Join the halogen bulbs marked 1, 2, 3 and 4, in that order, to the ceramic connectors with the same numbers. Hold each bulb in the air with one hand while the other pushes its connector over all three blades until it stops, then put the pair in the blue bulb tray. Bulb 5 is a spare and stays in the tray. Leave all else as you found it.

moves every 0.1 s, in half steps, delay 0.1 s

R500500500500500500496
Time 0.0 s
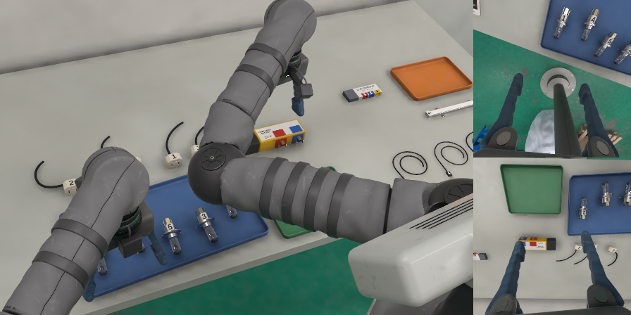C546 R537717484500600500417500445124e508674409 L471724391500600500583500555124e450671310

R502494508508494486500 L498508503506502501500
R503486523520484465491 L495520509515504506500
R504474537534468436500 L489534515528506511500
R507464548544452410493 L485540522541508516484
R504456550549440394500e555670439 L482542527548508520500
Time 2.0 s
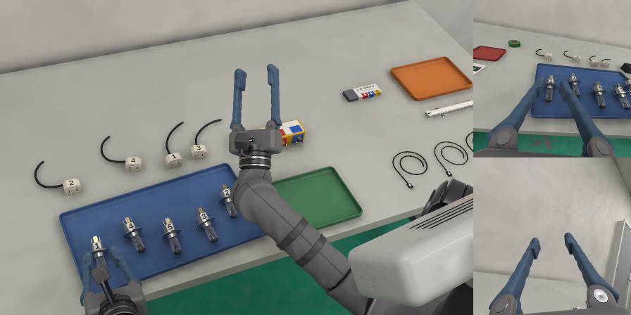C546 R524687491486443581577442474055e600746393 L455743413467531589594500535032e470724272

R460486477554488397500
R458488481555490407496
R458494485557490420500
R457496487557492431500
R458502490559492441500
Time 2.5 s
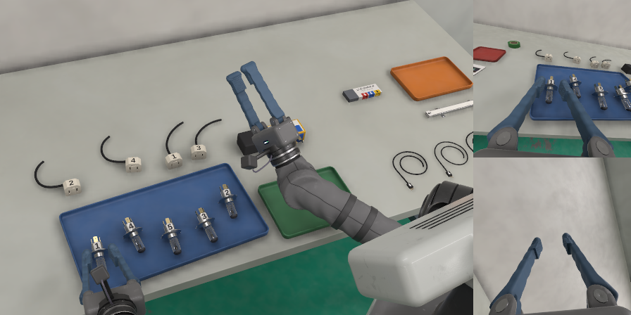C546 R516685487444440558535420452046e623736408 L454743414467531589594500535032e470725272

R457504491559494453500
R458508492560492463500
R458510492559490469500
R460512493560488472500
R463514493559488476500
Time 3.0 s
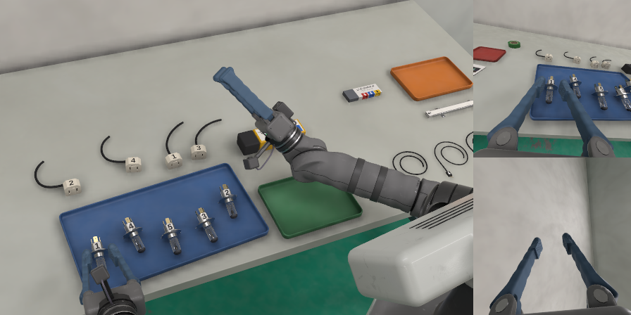C546 R507686485423442529516440422046e632718430 L454743414467531589594500535032e470725272

R465518494560486479500
R466522495561486482500
R469526494563486483500
R469530494562484484500
R470534492563482485500
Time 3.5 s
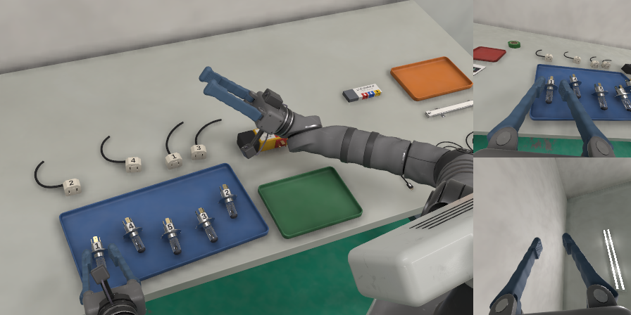C546 R499691484414450493519482403046e624704447 L455743414466531589594500535032e470725272

R470536492563482485500
R472540493564482484500
R473544494564482484500
R475548495565482482500
R475552495566480480500
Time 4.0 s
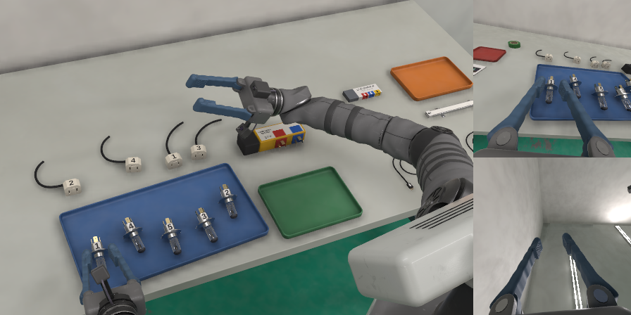C546 R494699483413467464530520407046e614699453 L454743414466531589594500535032e470725272

R475554495567478478500
R477558496568478477500
R479560497568476474500
R481560496569476472500
R482558499568476470500
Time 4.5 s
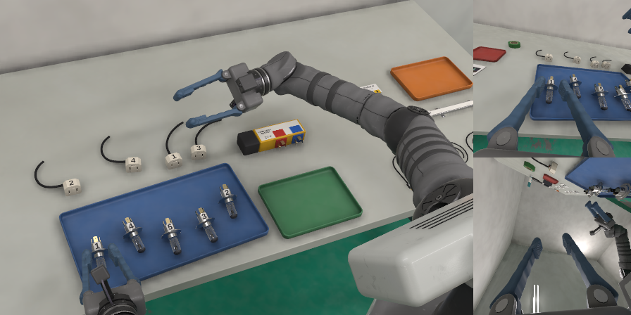C546 R489711482418504443549554432046e600693459 L454743414466531589594500535032e470725272

R486558501569474468500
R487560502570474466500
R489560503568472465500
R494558503569474463500
R494556506570474462500
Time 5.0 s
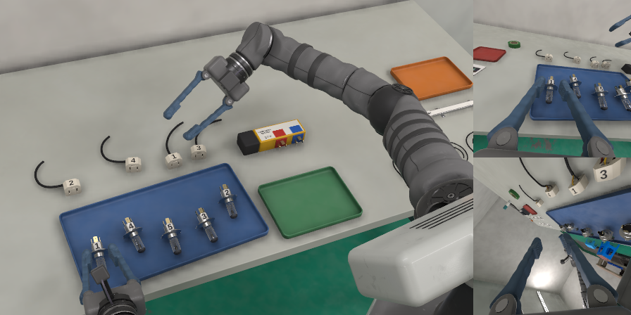C546 R486723481436550442573564474046e590683463 L454743414466531589594500535032e470725272

R497556510572474458500
R497556510572476458500
R498556512575478457500
R500554512577480458500
R499552513577482461500
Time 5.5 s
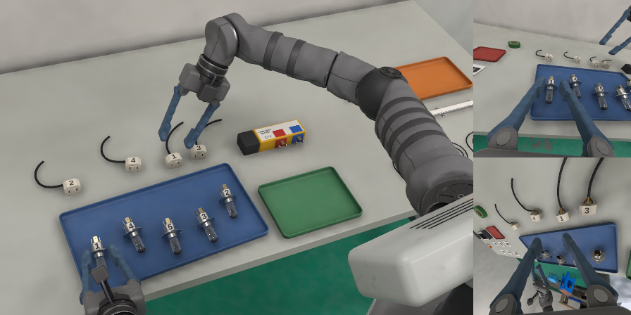C546 R485735483465589470590541518046e583675465 L454743414466531589594500535032e470725272

R501548514577482466500
R501542514570484473500
R501534510559488481500
R501524507544492488500
R500514504529494493500
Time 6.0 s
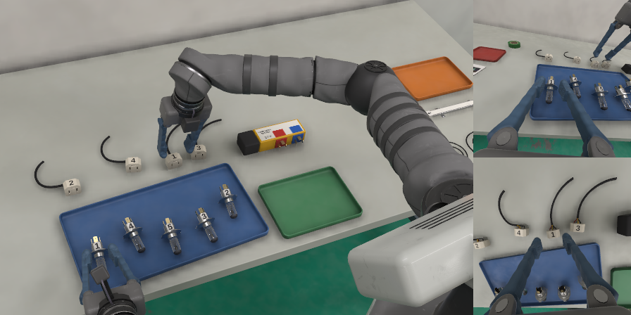C546 R485745486486598516591506540046e577672465 L454743414467531589594500535032e470725272

R499508502
hold
hold
hold
R500502500 L499504502
R498518503 L498522503
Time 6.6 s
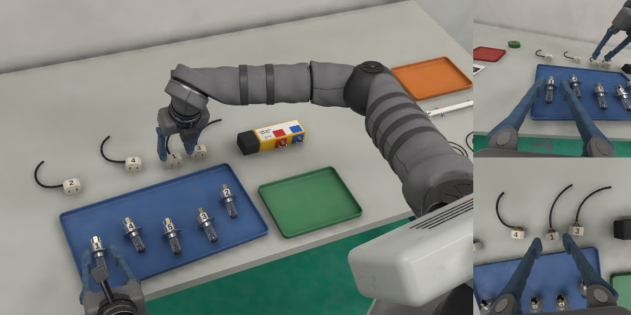C546 R485746486488596525591501542046e576672464 L454743414467531589594500535032e470725272

R496534507 L497540510
R495546509501498498500 L496552516
R496548511 L494552519e517514519
R497540510 L495542518
R496530507500500500460 L495530513500500500469
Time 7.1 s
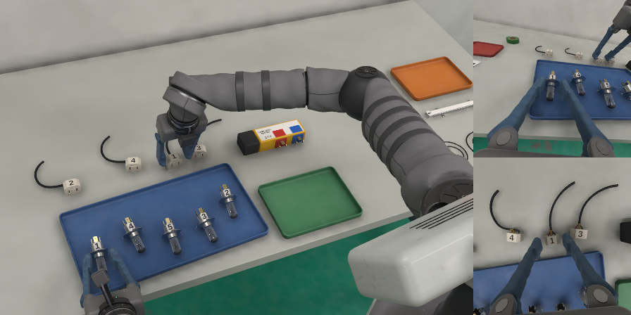C546 R485754488489596525590500543046e574676463 L454751417467531589594500535032e474727275

R498516503499500502460 L498516508
R499508502499500502460
hold
R500500500500500500465
hold
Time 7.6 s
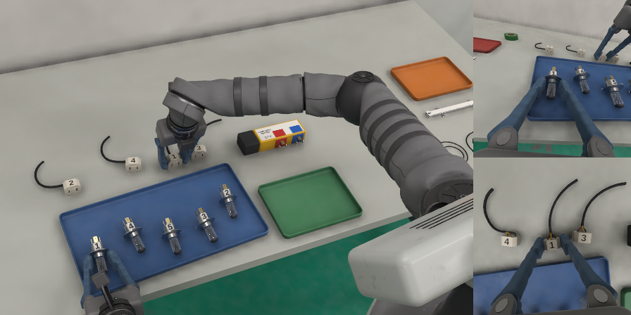C546 R484756488488596524590500543034e573677463 L453754418467531589594500535020e474728276

hold
hold
R500488500 L500488500
R499470497 L502474501498500499500
R492436486 L509446505490502497500
R483410470500502500500 L518426508478506494500
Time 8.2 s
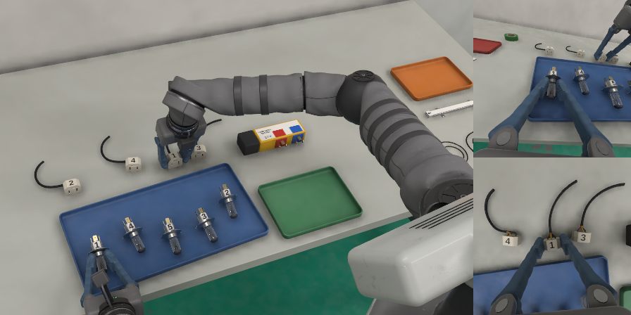C546 R484755488488596524590500543034e573676463 L453753418467531589594500535015e474727276

R466398439497508498500 L532418513462514490500e399390548
R451404412492514498500 L547424515449520485500
R437426388489520496500 L557438514447522484500
R431446374487524495500 L561452514451522486500
R430462364487526495500 L551468511465518489500
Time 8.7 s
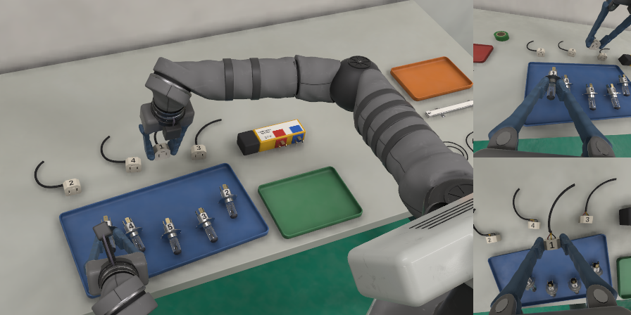C546 R475735472491597521594501535034e563667462 L461736421479557580597501525015e455703289

R434470361487526495500 L535480508
R449476370490520497500 L520490505490506497500
R465482388493514496500
R481488420497508498500
R492492449 L502500501498500499500
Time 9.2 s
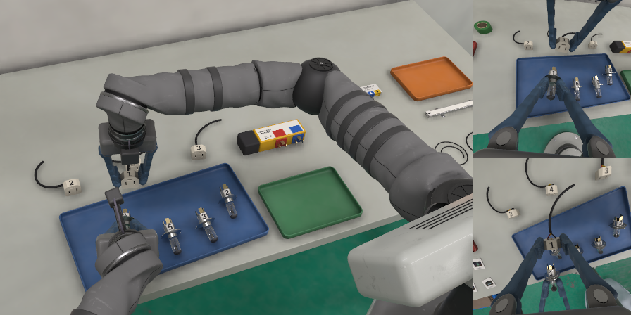C546 R464730448496599516598500521034e548666456 L467733422486567573598500519015e453697295

R499496474
hold
hold
hold
hold
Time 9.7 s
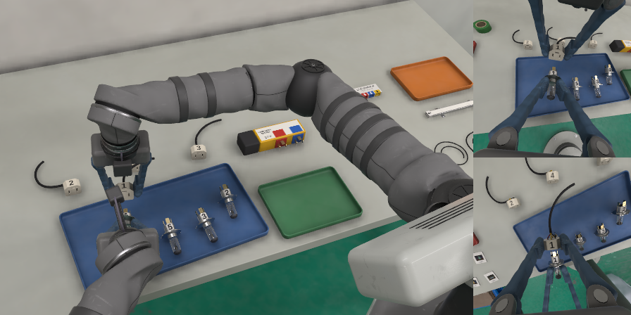C546 R463729441497599515598500519034e546666454 L467733422486567573598500519015e453697295

R500514491497500501500
R502526485496498500500
R504536481
R504536481
R502526485
R502516488
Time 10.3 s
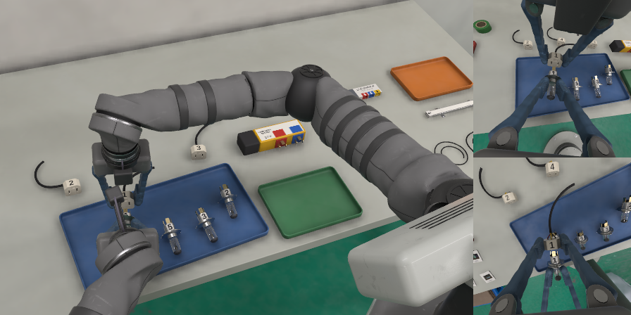C546 R464734438497599513598500520034e546670454 L467733422486567573598500519015e453697295

R501506489
R503502490
R500500491
R501500489
R502498488
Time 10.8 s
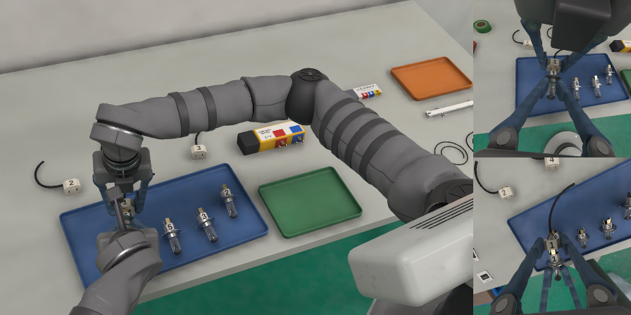C546 R464736436497599513598501520034e546670454 L467733422486567573598500519015e453697295

R502498488
R501498489
R500498491
hold
hold
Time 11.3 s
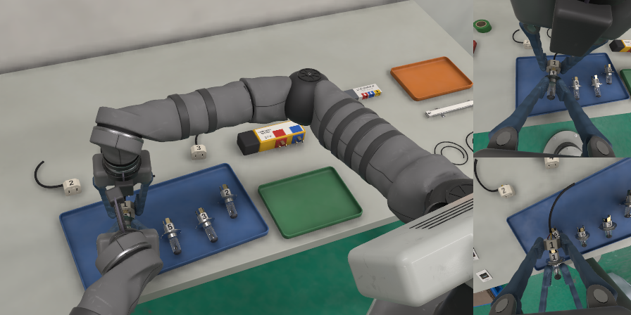C546 R464735435497599514598501520034e545670454 L467733422486568572598500519015e453697295

R504496481497508498500
R505496471497514498500
R507496463497514498500
R507496463497506498500
R504496465496484500500
R502496469495464502500
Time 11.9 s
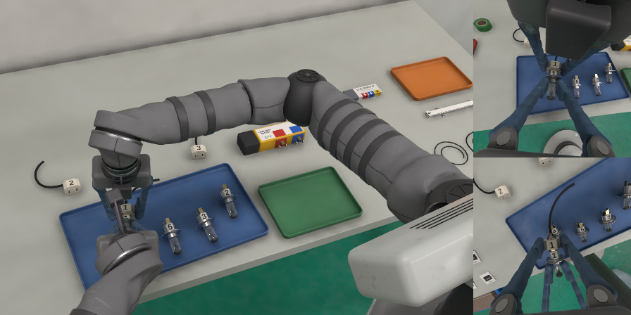C546 R465735433498599514599500513034e544670453 L467733421486568572598500519015e452697294

R501496473494466503500
R503498474493482501500
R505498475495512497500
R506498473495532493500
R505496475497532494500
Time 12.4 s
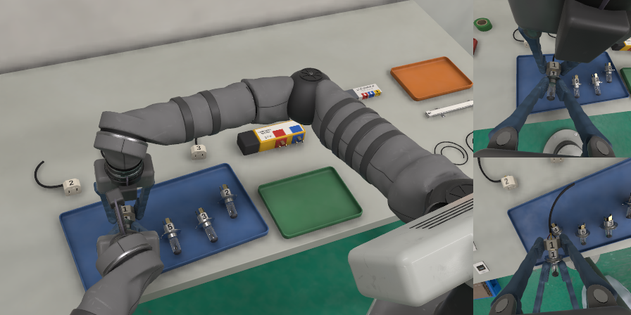C546 R465735431495599513597502525034e546670454 L467733420486568572598500519015e452697294

R505496475496514495500
R502496476497486501500
R500496475500466504500
R500496475500468504500
R502496476499484502500
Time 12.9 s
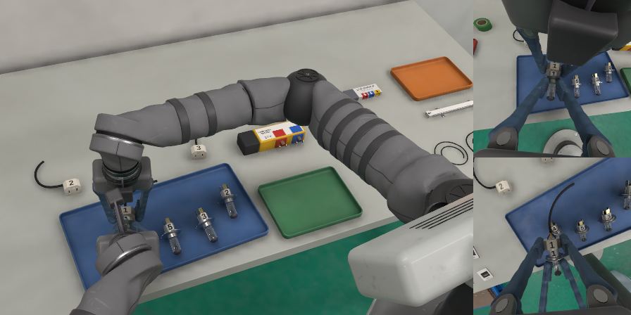C546 R465735431496599515598501520034e545670453 L467733420486568572598500519015e452697294

R504498477497502498500
R506498478496514495500
hold
R503498479497504498500
R501498489494498499500
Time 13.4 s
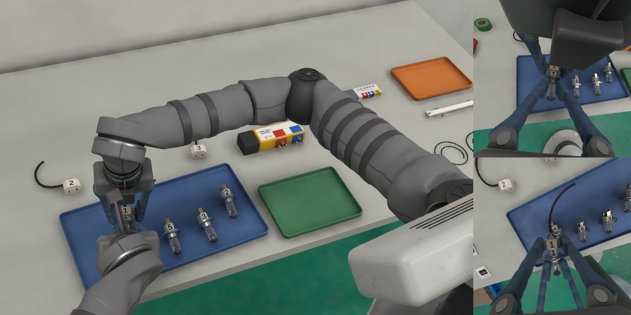C546 R465735431496599516598501519034e545670453 L467733420486568572598500519015e452697294

R500500500
R499500511
R498502515498500499500
R498500512
hold
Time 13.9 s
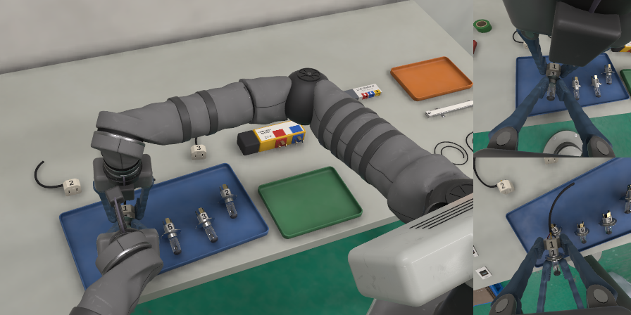C546 R465735432496599513598501520034e545670454 L467733422486568572598500519015e453697295

hold
hold
R500500500
R501500498500500500512
hold
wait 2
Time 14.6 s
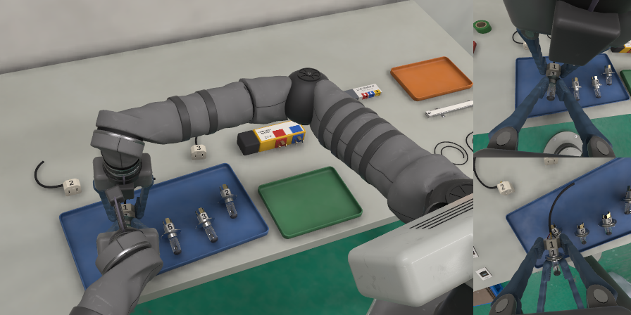C546 R465735433497599513598501520034e545670454 L467733422486567573598500519015e453697295

hold
hold
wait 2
R492482518
R482468540502498501500 L495500497
R457466568508494502500 L473502482502494501500
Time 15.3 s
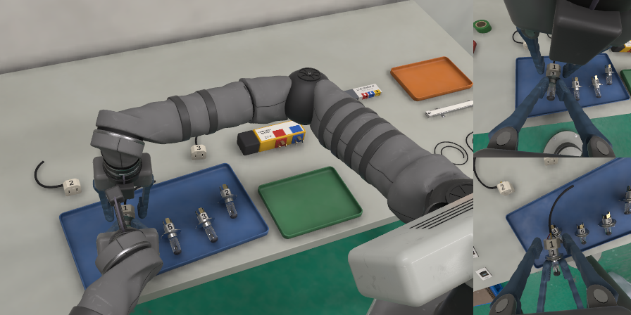C546 R465735433497599514598501520046e545670454 L467733422486567572598500519015e453697295

R431478585518490505500 L448510466502488501500
R407508583527484509500 L433544455503482499500
R394536578535480511500e438502456 L435578456503482499500
R391560567537480512500e431508447 L455596470502486501500
R394570562535480511500e429510439 L477590484502492501500
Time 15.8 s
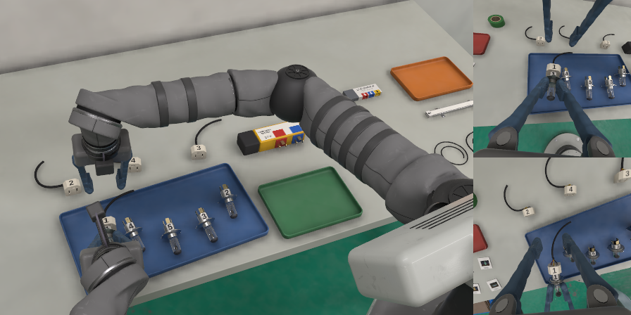C546 R450733449492596525596501528046e538666449 L458739416480567572596500527015e453700288

R410566553526486508500e435514440 L494568494
R431556544518490505500 L499544497500498500516
R456536528 L501524498
hold
hold
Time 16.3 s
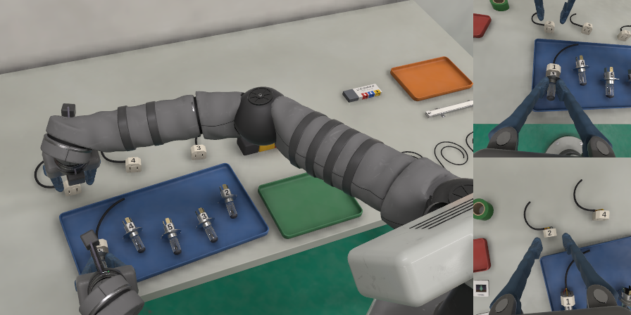C546 R433745459485591540593499537046e525669437 L455752414477566571595500530016e456707285

hold
hold
hold
hold
Le492486502
Le484474505
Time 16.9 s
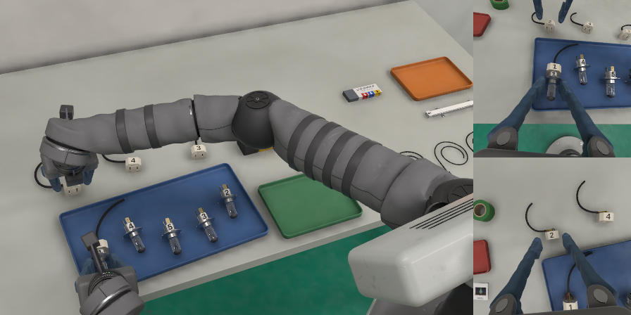C546 R432746460484590541593500537046e524670436 L455753414477566571595500531031e456707285

Le476462505
L503492499
L508468498
L527446501502500501500
L556430518505500503500
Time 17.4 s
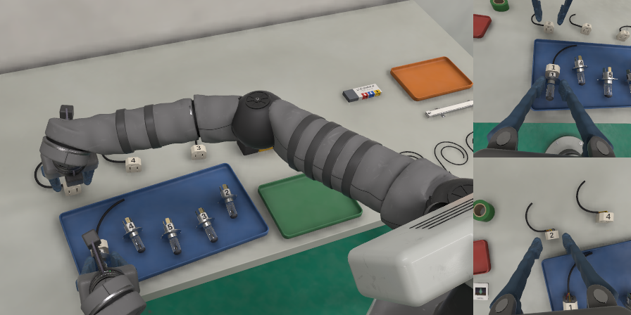C546 R432746460484590541593500537046e524670437 L456750414477566571595500531031e453702286

L589432541511500504500
L614448562521498507500e544542564
L625468576530496512500e568568571
L628484582538494515500e591586570
L629494585542494515500e608594566
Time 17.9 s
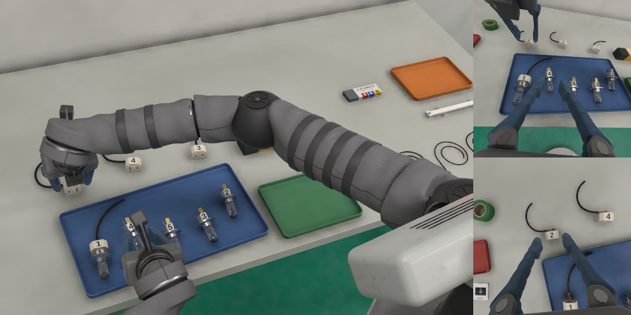C546 R432746460484590541593500537046e524670436 L476739424473556579595501532031e458707295

L628498586544494516500e619590563
L628502586546494517500e625578564
L631506586544496516500e630562567
L629510580539496513500e627546568
L618514572527498509500e612528566
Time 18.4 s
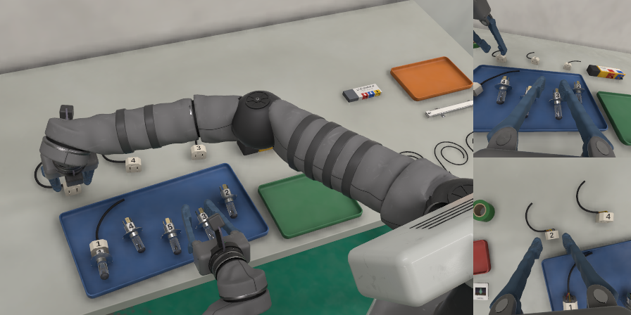C546 R432746460484590541593500537046e524670436 L502739443465526590593501536031e482724309

L598514558518500505500e583506561
L567512540e549492548
L540510523e522486533
hold
L507504504
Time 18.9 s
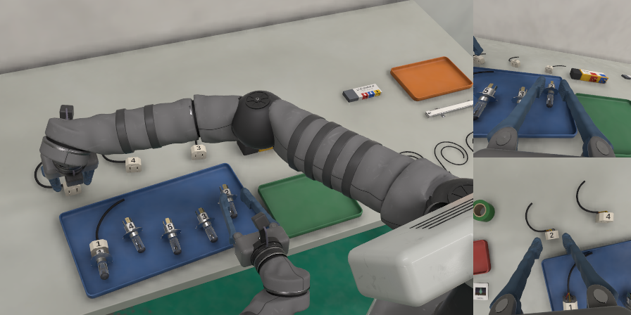C546 R432746460484590541593500537046e524670436 L519741453463515592593500537031e499726321

hold
hold
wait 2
Le488488509
Le478476518
R499504502 L499504502e475472520
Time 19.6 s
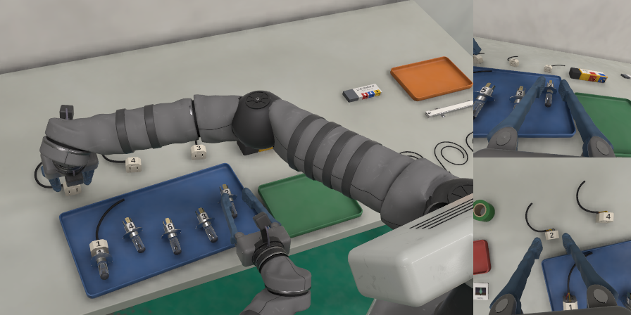C546 R432746460484590541593500537046e524670437 L519742453464516592593500537031e498724323

R497520510 L497524505499506502500e481482510
R494538515 L494544510499512502500
R493550521 L490558517500512500500
R491550520 L491556520500510500500
R492538518 L494544519
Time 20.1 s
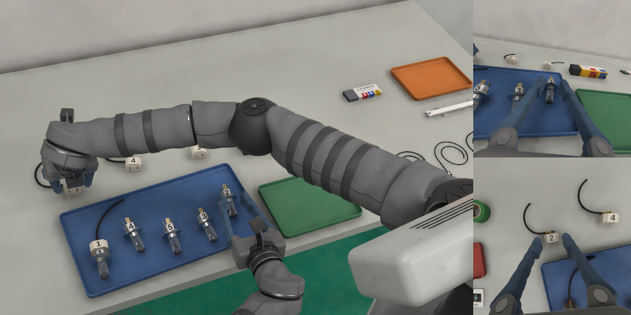C546 R431751462484590540593500537046e523673434 L518748454468515593595500532031e495721324

R495528513502500501460 L496530516498504499469
R496514507502500501460 L497516510
R501508503502500501460
L499502502500500500500
R500500500500500500460
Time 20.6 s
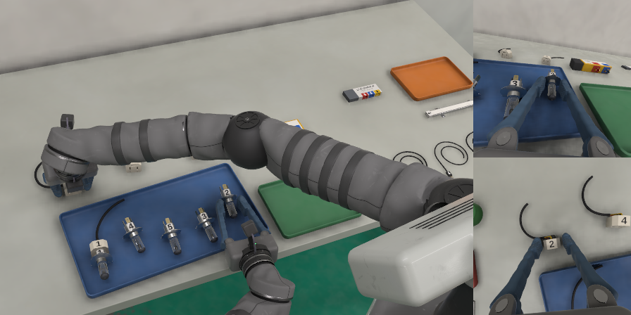C546 R430756465484590541593500537045e521677431 L517754457471516594596500530031e497721326

R499500502500500500490
R500500500500500500490
R500500500500500500490
hold
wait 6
R500488500 L498486499
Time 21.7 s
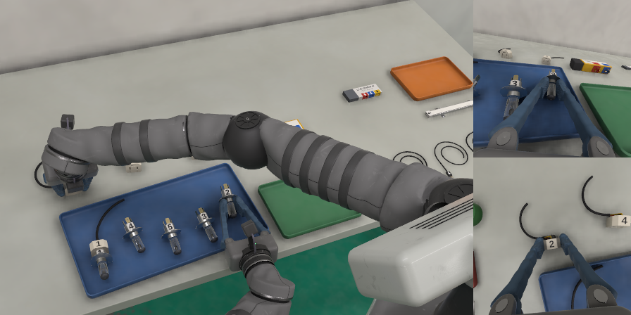C546 R430756465484590541593500537034e521677431 L517754457471516594595500530015e497721326

R504470500 L492468498498500499500
R517436503 L471438490490496497500e453478494
R534410505498500499500 L444414482481492494500e429462492
R566398510495498497500 L413410471464486486500e417448492
R600404515491496495500 L393422462451482481500e421442497
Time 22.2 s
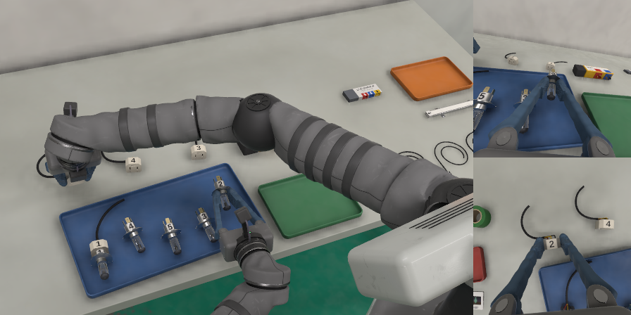C546 R433746465483590541593500537034e525671437 L511743456468523592595500532015e491718325

R630426518490494494500 L391444461449482480500e436446500
R646446518488494493500 L402462463454484483500e452452503
R656464513486492492500 L426478472469488489500
R655472507486494492500 L451488481481492494500
R641476495488494493500 L474494490
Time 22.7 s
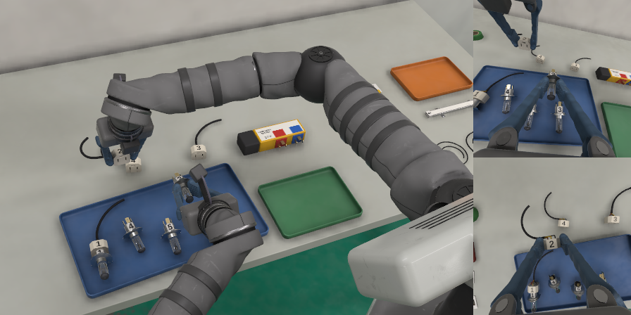C546 R464732469484593533591500542034e556659460 L491733448464553576590500543015e476707324

R617480481
R578486475 L494500499
R547492478
R521498487
R509500492
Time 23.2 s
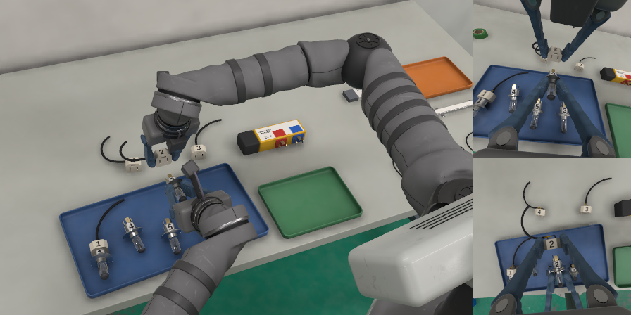C546 R480729465485594530590500544034e570657465 L489733448463555575590501544015e476706324

R504500498498500499500
R501500498
hold
hold
R502514492499498502500
R505526487496498502500
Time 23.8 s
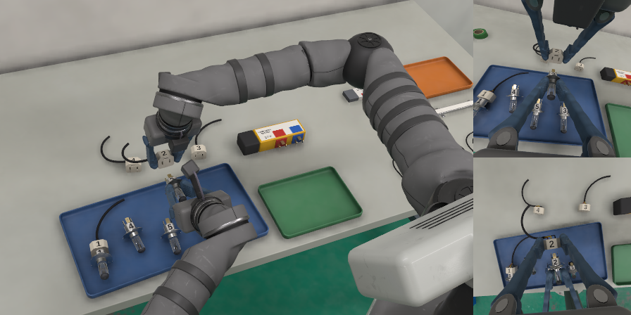C546 R481729464486595529590500544034e571657465 L489733448463555575590501544015e476706324

R505536482
R505534482
R504526484
R504516489
R503506490
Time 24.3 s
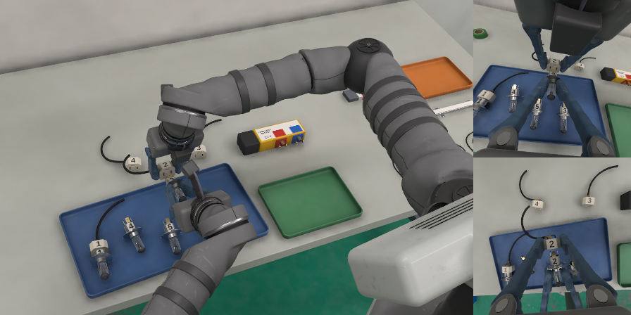C546 R482735461485595528590501544034e571660465 L489733448463555575590501544015e476706324

R504502493
R505500491
R505500491
R506500490
R507498488498500499500
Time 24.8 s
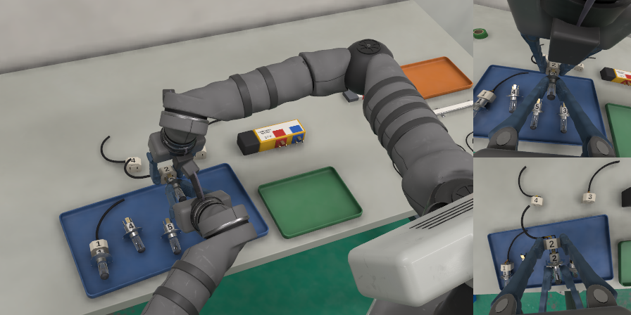C546 R483736459485595528590502544034e572660465 L489733447463555575590501544015e476706324

hold
hold
hold
hold
R509498484499508497500
R515498474499514497500
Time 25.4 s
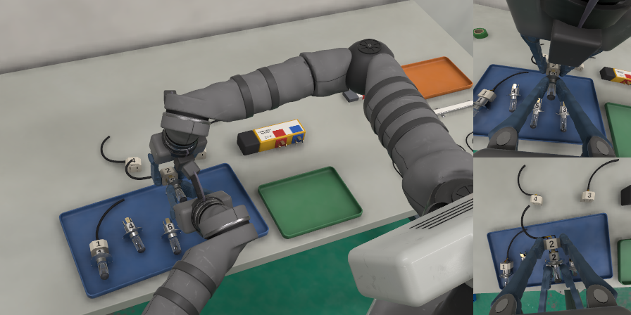C546 R483735459485595528590502544034e572660465 L489733447463555575590501544015e476707324

R518496469498516496500
R519498467498508496500
R513498468495486497500
R510498471495466502500
R508500474493466501500
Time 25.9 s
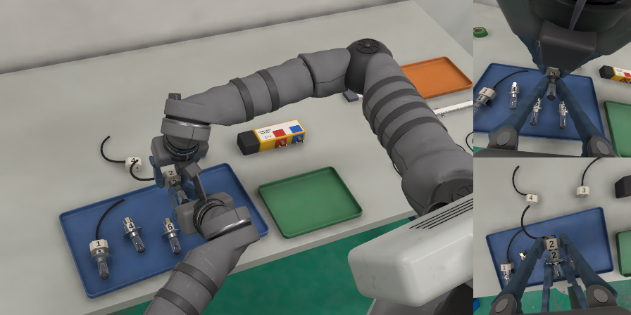C546 R485735457487595530592501539034e572660465 L490733446464555575590501543015e476707323

R508500477494482499500
R508500477496512495500
R510500478497534494500
R510500478497532494500
R510500478498516495500
